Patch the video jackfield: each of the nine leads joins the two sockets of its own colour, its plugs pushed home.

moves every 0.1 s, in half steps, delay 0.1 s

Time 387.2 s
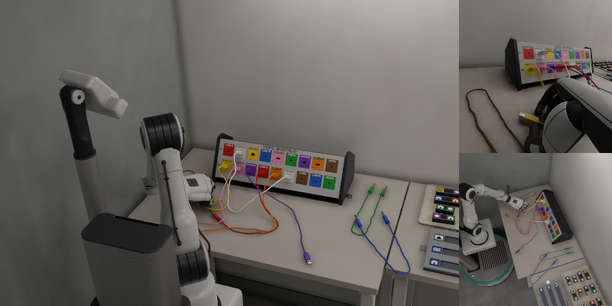C530 R448792683495589546593487535007t525547654i525588657m509561605r486557594l470555585e443666572

R502506501491498507500t498495503
R502506501492498506500
hold
Rt498495502
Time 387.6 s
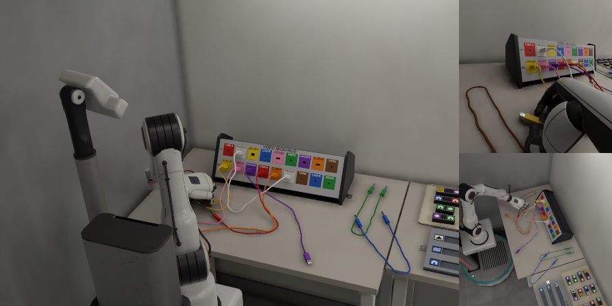C530 R448793683491591541593493536007t525546654i525588657m509561605r486557594l470555585e444665571

hold
Rt499500501i500497500
Rt499504501i500495500
Rt500504500
Ri501495500
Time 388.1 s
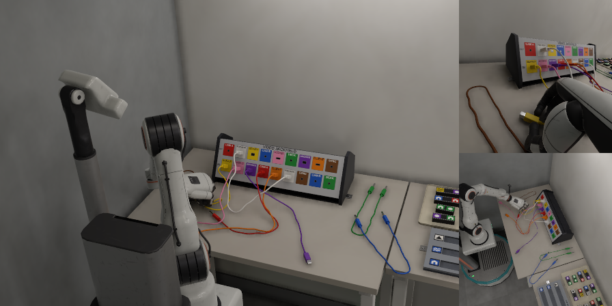C530 R448793683491591541593493536003t525548654i525584657m509561605r486557594l470555585e444665571

Rt500502500i501495500
Rt499498500i500499499
Rt500503499i501495497m500500498r500500498l500500499
Rt500508497i501491495m500500495r500500496l501500496
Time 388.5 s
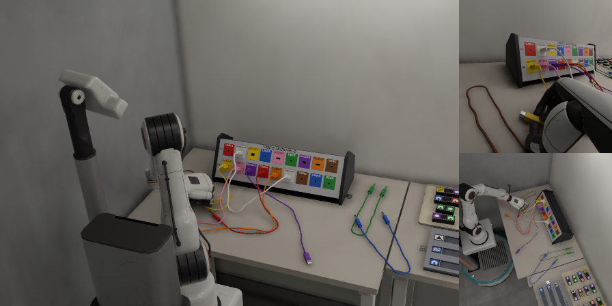C530 R448793683491591541593492536001t525549654i526582657m509561605r486557594l470555584e444665571

Rt501510496i502489495r500500496l501501496
Rm500500495r500500496l501501496
Rm500500495r500500496l501501496
Rt500510497r500501496
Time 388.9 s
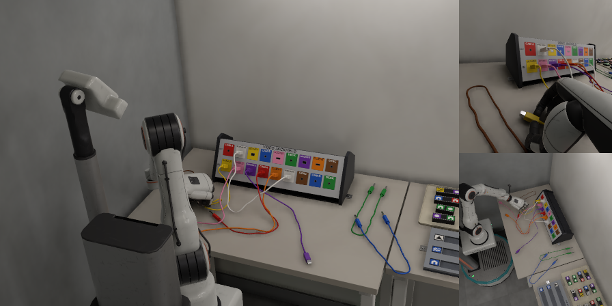C530 R448793683491591541593492536000t525550653i526580656m509562598r486557588l470557579e444665571

Rm500500496r500501496l500501497
Rm500500496r500501496l500501497
R503500499
R505496504502500501500m500501496r499501497l500501497
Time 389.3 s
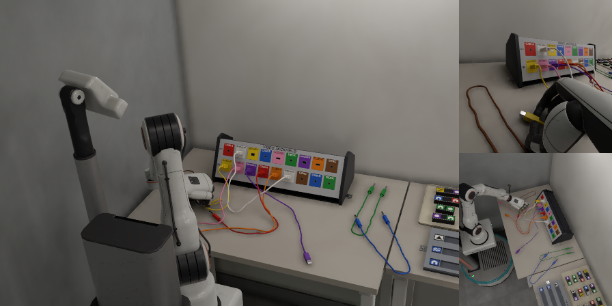C530 R448793683491591541593492536000t525550654i526580656m510562593r486558583l470558575e444665571

R510496514
R512496521503500503500t501507498i501493497m500501497r499502498l500501498
R509500516505500504500t500504498i500495498m500502498r500502498
R507504509506500502500l500501499
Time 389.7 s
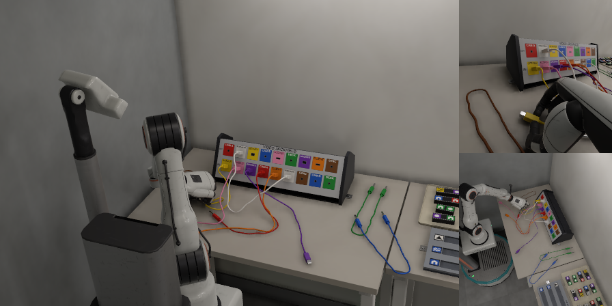C530 R449793687490590543593493536000t525550654i526580657m510563589r486559581l469559573e445666573

R503506503504498501500i501495498r500502499
R502508501504500501500t501506499
Rt501507499i501493497
R501508498t501508498
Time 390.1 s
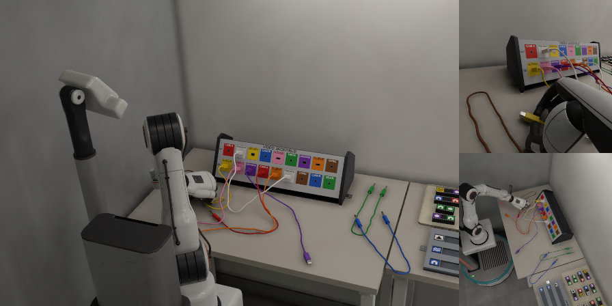C530 R450793688489588545593494536001t525550653i526580657m509564588r486561579l469560572e445666574

Rt501509497i502491496
Rt501510497i502490495
Rt501512496i502488494m500500501
R501502498t502516494i503485492
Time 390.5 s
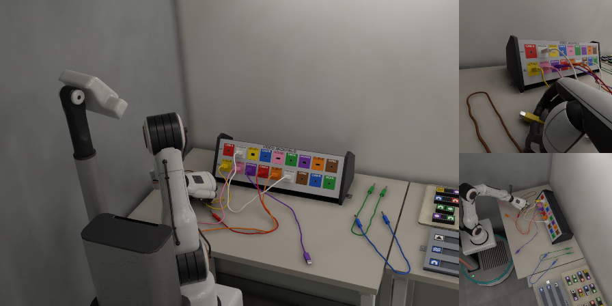C530 R450793688489588545593494536001t525550654i526580656m509564588r486561579l469560572e445666573

R501496498t502516493
R502480501i503484491
R504458501t501514494i501485492
R511432500498506499500t501510496i500490495m500500499r499500499
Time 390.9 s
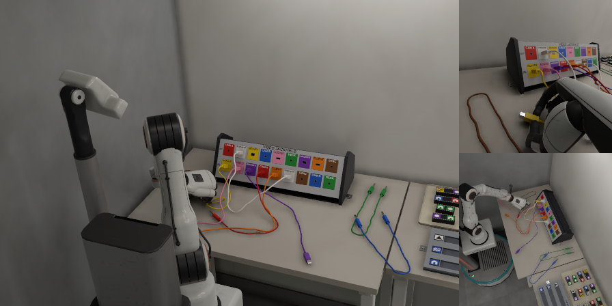C530 R450790688489588545593493536000t525551654i527580657m509564589r486561579l469560572e445666572

R519416500494516500500t501507497i501492496
R536404506488528504500t502509496i502490495
R552402508481536510500t501511495i502489494
R568404507478544522500t502513495i503487494
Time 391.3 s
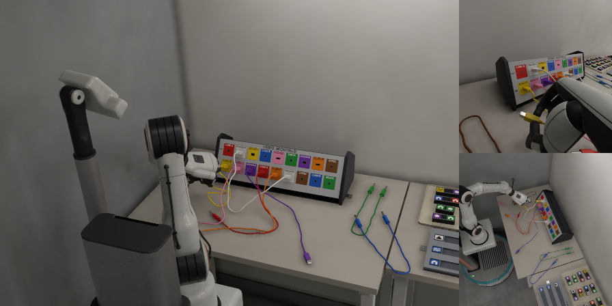C530 R456772689494591541598497521000t524551654i526580657m509564588r485561579l468560572e447664564

R575414505475548534500t502514494i503486493
R576430506478548545500t502516493i503484491
R575446505483548553500t502516492
R569462503490546560500
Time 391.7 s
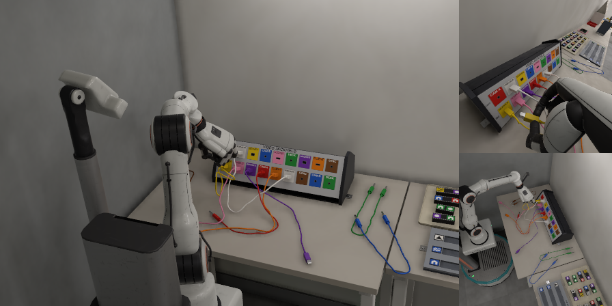C530 R473754690476592530593531480000t524551654i526580657m509564588r485561579l468560572e452665571

R561476500495544562500
R556488498498542565500
R548498496502540566500
R541504493504538567500
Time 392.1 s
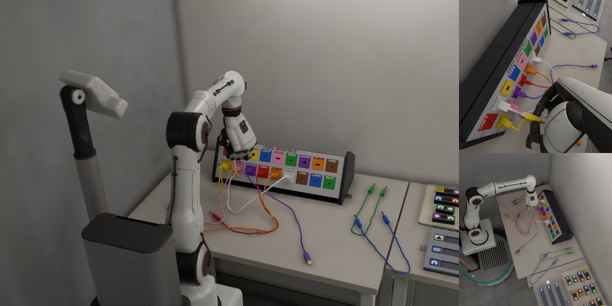C530 R482750691446574541558568454000t524551654i526580657m509564588r485561579l468560572e462668578

R536508494506536568500
R534512495508532567500
R531516496510530567500
R525518500510524556500
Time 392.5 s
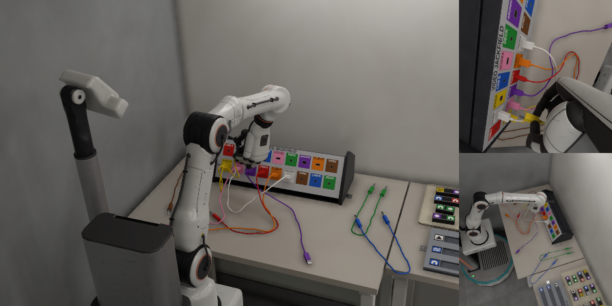C530 R488750691430543557511585449000t524551654i526580657m509564588r485561579l468560572e471671581

R520518503508518543500
R513514505507512528500
R509510505504506514500
Rt503514494i503485492
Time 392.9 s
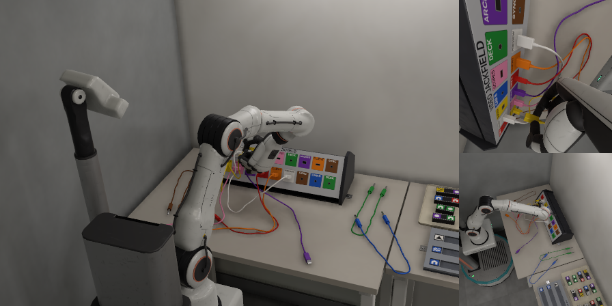C530 R492752693429520567480587454000t524551654i526580657m509564588r485561579l468560572e480675585

Rt502510496i501489494
Rt502507497i500492496
hold
hold
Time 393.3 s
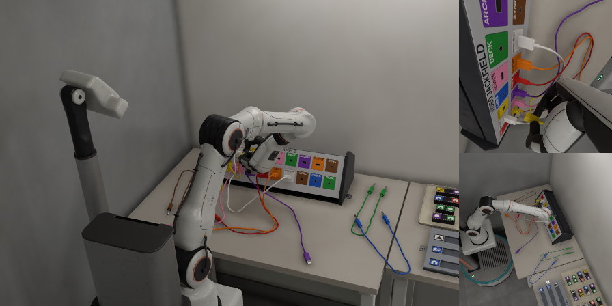C530 R492752693429519568480586454001t524550655i526580657m509564588r485561579l468560572e481676585

hold
R499500497517500493500
R499500497532500486500
R499500496538502484500t502509496
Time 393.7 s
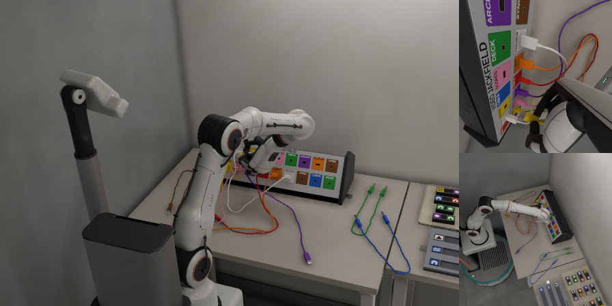C530 R492753694429516569482591461001t524550655i526580657m509564588r485561579l468560572e480675584

R501500496536502483500t502511496i502490495m500500501
R501500496521502488500t502512495i502488494
Rt502514494i503487493
Rt502515493i503485492
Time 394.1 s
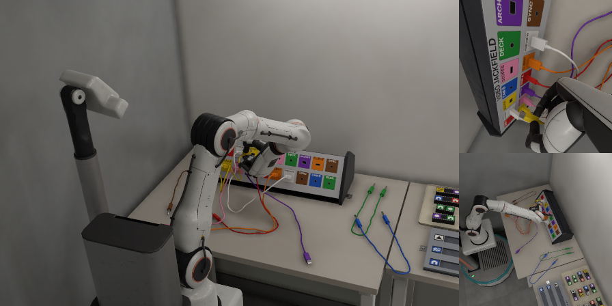C530 R492752693431508572491598481000t525551655i526580657m509564589r485561579l468560572e476671578

Rt502511495i502489494m500500499
Rt501507497i501492496
hold
R498496499
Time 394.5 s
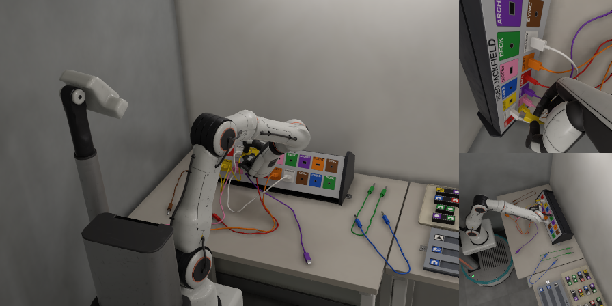C530 R492752693431508572491598481001t524550655i526580657m510564588r485561579l468560572e476671578

hold
hold
R499498497
R499498497502500501500
hold
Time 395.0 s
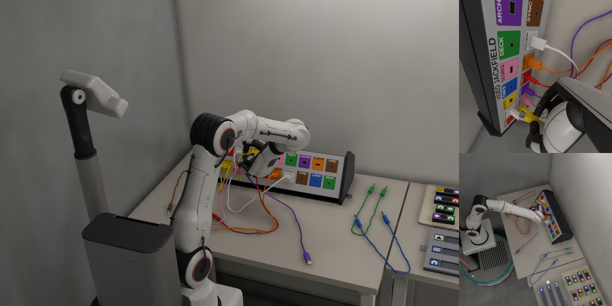C530 R492752694431508572491598481001t524550655i526580657m510564588r485561579l468560572e476671578

R500498500492498504500
R499500502480496508500
R502502507466494513500t502509496m500500501
R502502513450492521500t502510495i502490494
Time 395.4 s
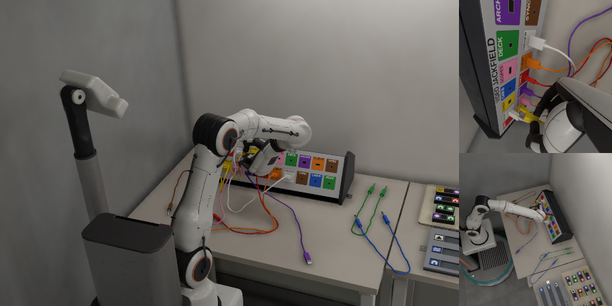C530 R492753694429512570487595471001t524550655i526580657m510564588r485561579l468560572e477672580

R503506520453492519500t502512495i502488494
R507512524472494513500t502514494i502487493
R509514522488498509500t502515493i502485492
R506512519t502517492i503484491
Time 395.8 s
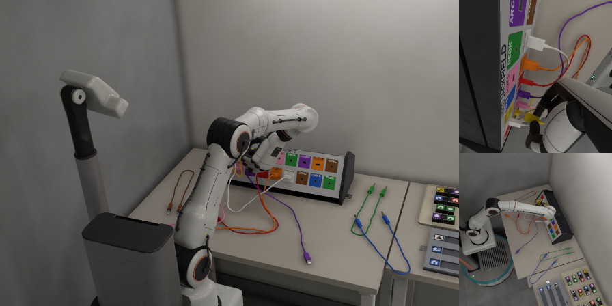C530 R493755698425523562479581445000t524551655i526580657m509564589r485561579l468560572e485682593

R502506511t503517492
Rt503515493i503486492
Rt502510495i502490494m500500499
R501498498t501508497i501492496
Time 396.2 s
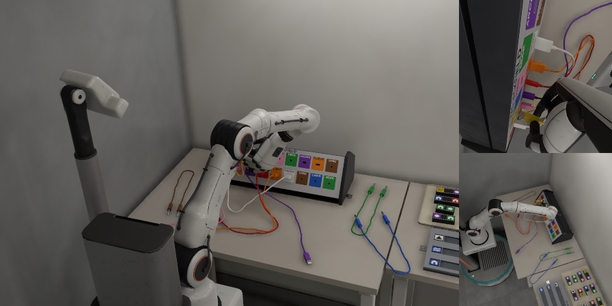C530 R494756700424522562478580445000t524551654i526580657m509564589r485561579l468560572e487685596

hold
R502500501501500498500
R503502503
R504504506503500497500
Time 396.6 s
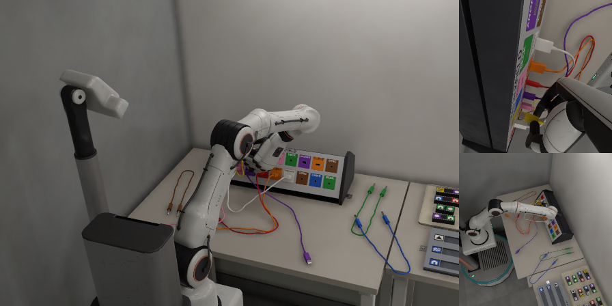C530 R494757701425522562479581445001t524550655i526580657m510564588r485561579l468560572e487686596

R506506508
R504506508
R504504506t501510496i502490495m500500501
R503500503t501511495i502489494
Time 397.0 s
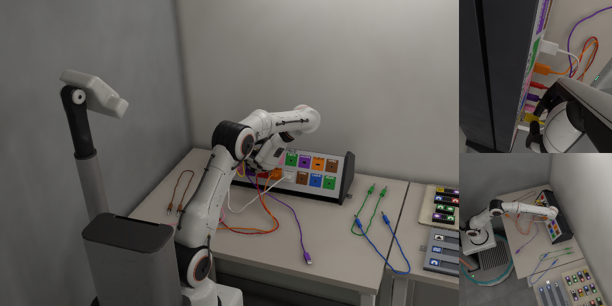C530 R495758703425523562480581446000t524551655i526580657m510564588r485561579l468560572e488687598

Rt502513494i503487493
Rt502515493i503485492
R500500500t503516493i503484491
Rt503517492i503483490
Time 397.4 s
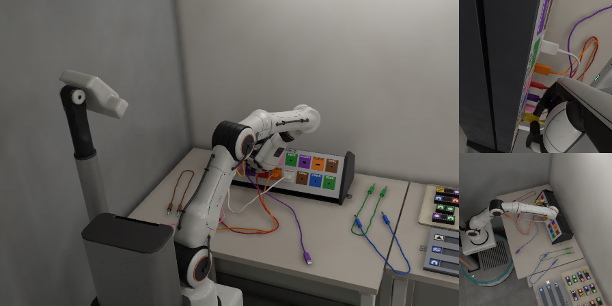C530 R496758703425523562479581445000t524551654i526580657m509564589r485561579l468560572e488687598

hold
R504500499501500496500
R506500500500506494500
R506500502499512491500
R506500502498514489500
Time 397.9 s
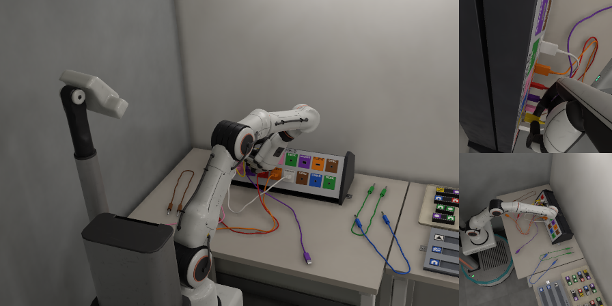C530 R496758703428525565480582446000t523551654i526580657m510564589r485561579l468560572e486685596

R504500501497512490500
R503500499498506493500
hold
hold
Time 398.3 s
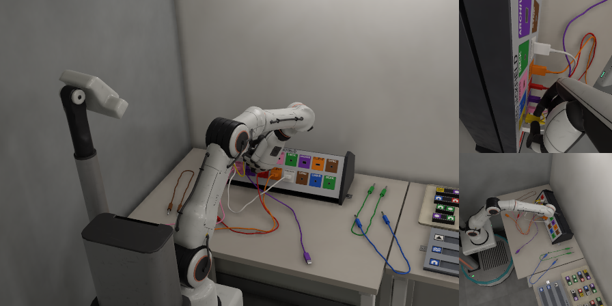C530 R497759704434530569481582446000t523551654i526580657m510564589r485561579l468560572e484682594

hold
hold
hold
hold
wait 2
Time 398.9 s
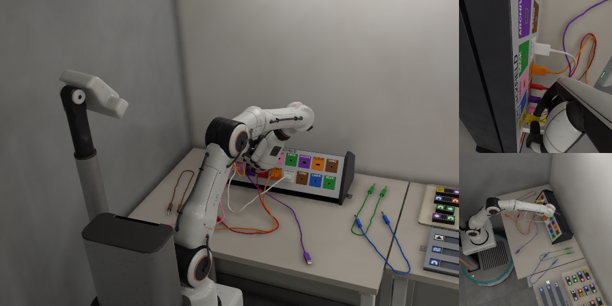C530 R497759704434531569481582446000t524551654i526580657m510564589r485561579l468560572e484682594

hold
hold
hold
hold
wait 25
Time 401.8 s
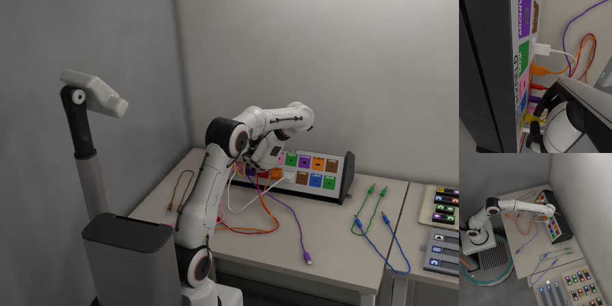C530 R497759704434531569481582446000t524551655i526580657m510564589r485561579l468560572e484682594

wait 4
R503500499501502498500
R502500501501506496500
R502502501502506494500
R504502501502504494500
hold
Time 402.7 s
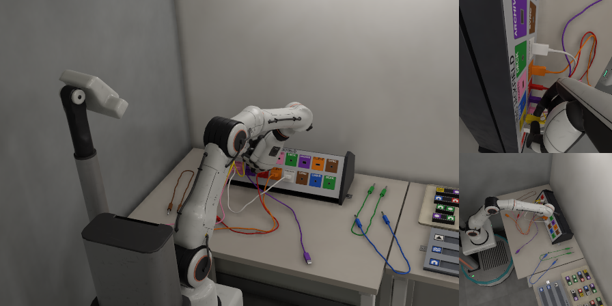C530 R497759704437532571481582447000t523551654i526580657m510564589r485561579l468560572e483681592

hold
R502500501
R500498500t503511495i502490494m500499503r500499502l501499502
Rt502500498i500501497m499497510r501497509l502497507
Rt501492501i499510499m499500511r500499509l502495509
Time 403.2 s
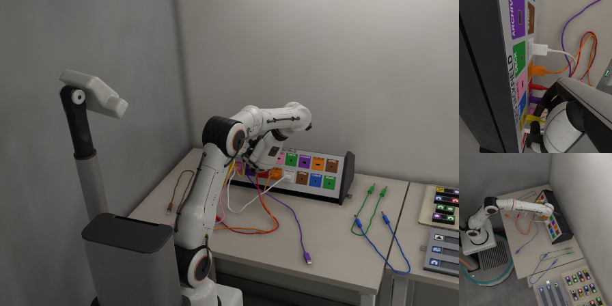C530 R497759704438532572481583447000t523551654i526580657m510564590r485561580l468559572e482680592

R499498496t501491501i499511500m500499510r500498511l501498509
R498498493t501492501i499510501m500500508r500498508l500499505
R493494483506502502500t500497500i499507501m500499505
R488492475509504503500r500500501l500500502
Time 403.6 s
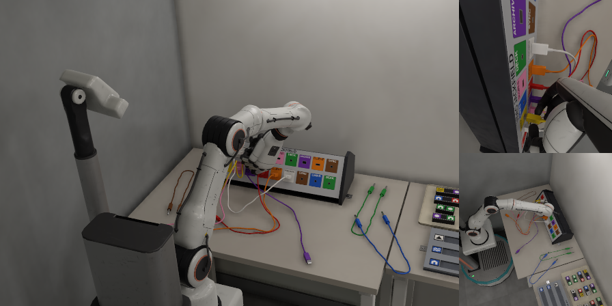C530 R497759704438532572482583448012t525542655i525590656m509562605r486557594l470555583e482679591

R485492471511506504500i499505500
R489496477513504505500t500501500i499503500
R494498487i499501500l501500500
hold
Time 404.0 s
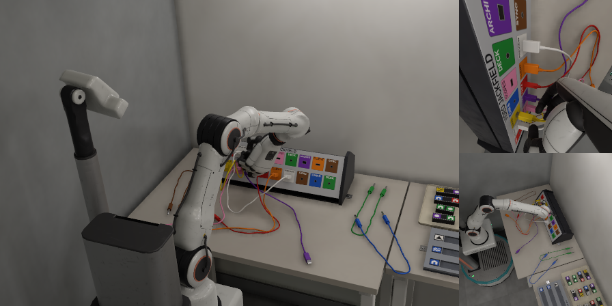C530 R495757700440524576478587455015t524542655i524594656m509562606r486557594l469555585e479675586

R497498497i499500500
Ri500499500
hold
hold
Ri500499501
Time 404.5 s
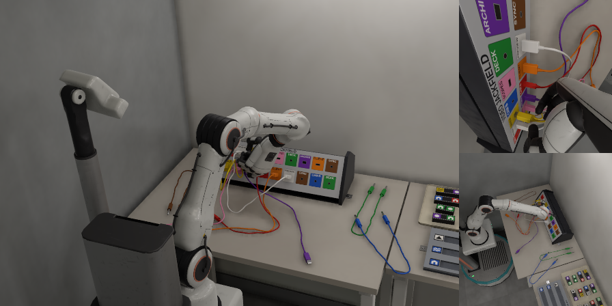C530 R494757700439524576478587456013t524542655i524592656m509561606r486557594l470555585e479675585

Rt500503500i500496501
R498498499501502503500t500504500i501495500
R496498501i501494500
R493498502t500503500i501494500
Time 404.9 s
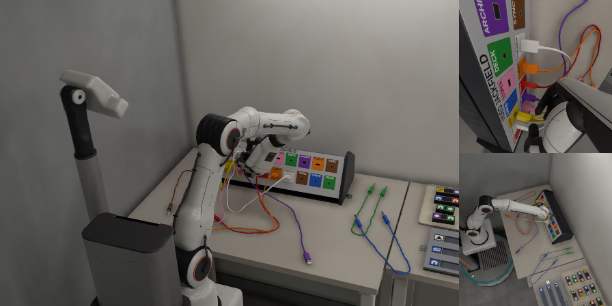C530 R494757700440523576477587456009t525545655i525589657m509561606r486557594l470555585e479675585

Ri500494500
Rt500502500i501494500
R498496499t500503500i501494500
Rt500504500i501494500
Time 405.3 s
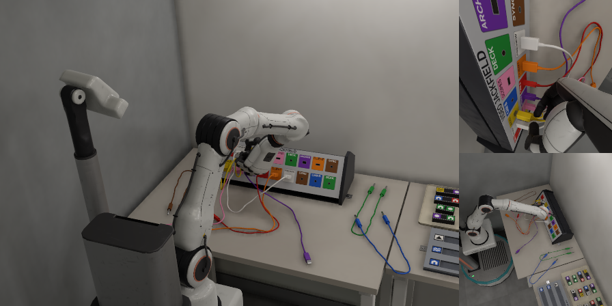C530 R493757700440523577477587456002t525548655i526581657m509561606r486557594l470555585e479675585

Rt500504500i500494500
Rt500504500i500494499
Rt500504500i500500499
R502500501t500503498i501495497
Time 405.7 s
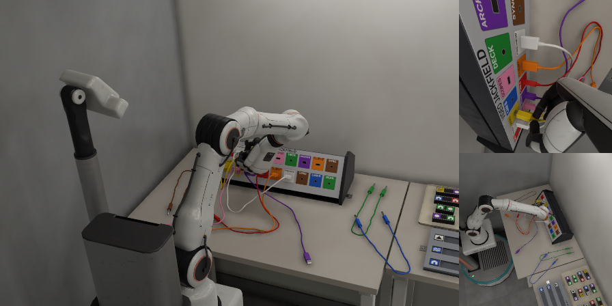C530 R493757700440523577477587456000t525552655i526576658m509561605r486557594l470555585e479675585

R503500503t501514493i503484491m500500497r500500497l500501497
R507500505t503523486i505474483m500499495r500500496l501500496
R509500510t505528483i505472479r500500496l501501496
R514502515i504472480m500500495r500500496l501501496
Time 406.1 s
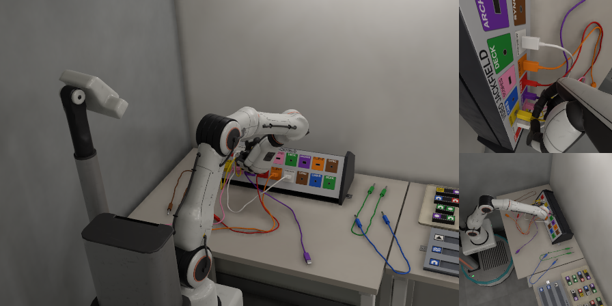C530 R493757701440523576477587456000t524554654i529575657m509561603r486557591l470556582e479675586

R514504520502500501500t505526485m500500495r500500496
R513508524i506473482m500500496r500501496l500501497
R513508524m500500496r500501496l500501497
R513508524m500500496r500501496l500501497
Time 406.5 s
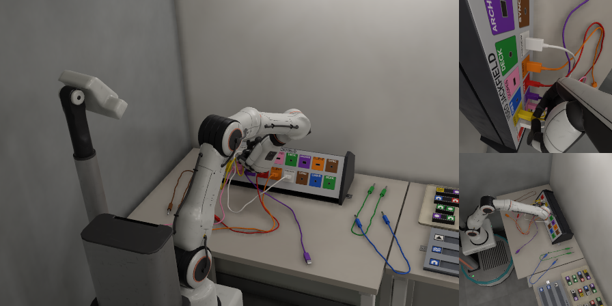C530 R495757703440522577476586456000t524556652i527575656m509561596r486558586l470557577e481677588

R512508521m500500496r500501496l500501497
R511506517t505525486m500501496r500501497l500501497
R509504510
R508504507m500502498r499502498
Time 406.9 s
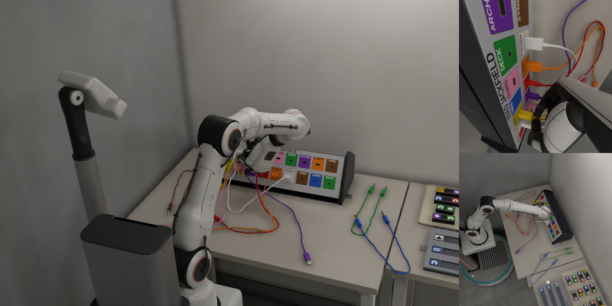C530 R494757703441523577475586456000t523556652i527575656m509562592r486559581l469559574e480677587

R508504507
R508502507
hold
hold
R509502505t505524487i506475483r500501500
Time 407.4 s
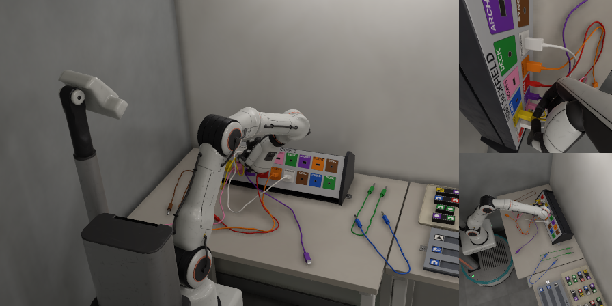C530 R494757702440522577476587456000t523556652i527575656m509563590r486560580l469559573e480676587

R507500505t503511494i503488491m500500503r500499502l501498503
R506498502t501493501i499508498m500499506r500498505l501498504
R506496496t501484504i498518500m500496512r500497511l501497509
R511494487t499482505i495518501m500498513r500499507l500499506
R509486474t499490501i496515501m499501513
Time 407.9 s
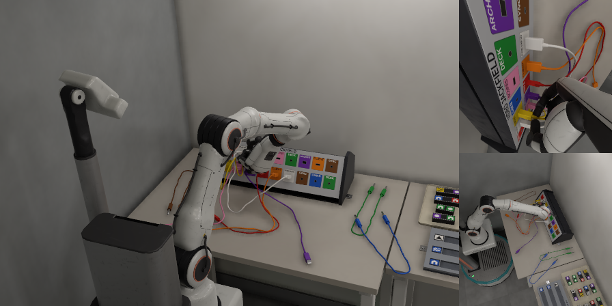C530 R495757702440522577476587457007t525545655i526588655m509560600r486557589l470556580e480676586

R504474459t500498499r500500503l501500503
R500460445i498504500m500501501
R490444437i499499500m500500498r500500503
R479434433i500496500m500500497r500500502l500500501
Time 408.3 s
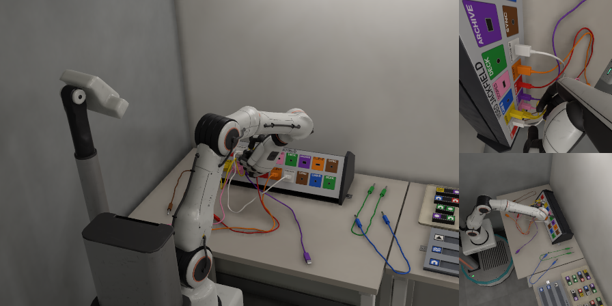C530 R496752694440522577476587457019t524540655i524599656m509562609r486557592l470556583e478673580

R475432434i501495500l500500501
R476438443
R480456459
R486470474
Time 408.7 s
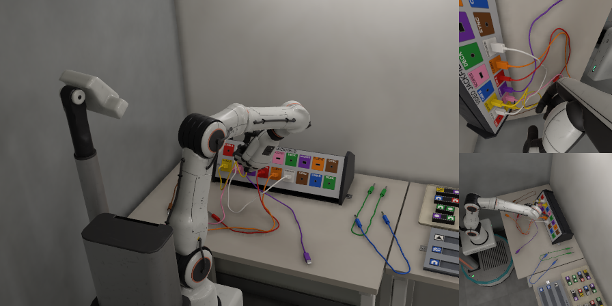C530 R492738681441522577476587457017t524540655i524594656m509562606r486557594l470556585e469666567

R494486487
hold
hold
hold
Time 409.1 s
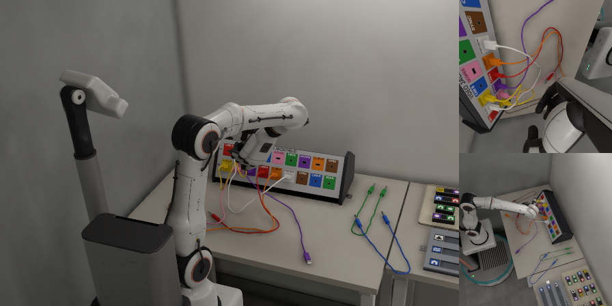C530 R490735677440522577476587457017t524540655i525594656m509562606r486557594l470556585e466665564

B500499500
B500491500
B500476500
B499461500
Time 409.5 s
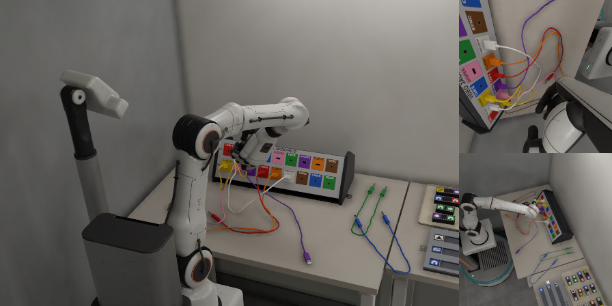C530 R492735676440522577477587456017t524540655i525594656m509562606r486557594l470556585e471665563

B499452500
B499449501
B500455501
B500467500
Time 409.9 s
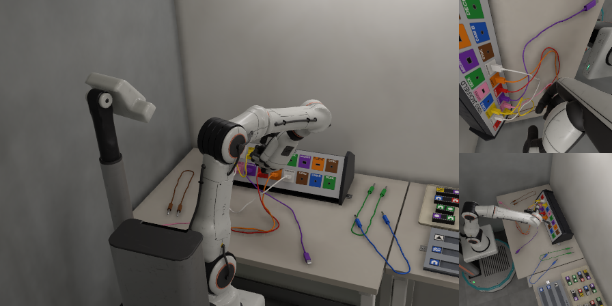C530 R509735669440522577476587457017t524540655i525594656m509562606r486557594l470556585e485665557

B500484500
hold
R493498502
hold
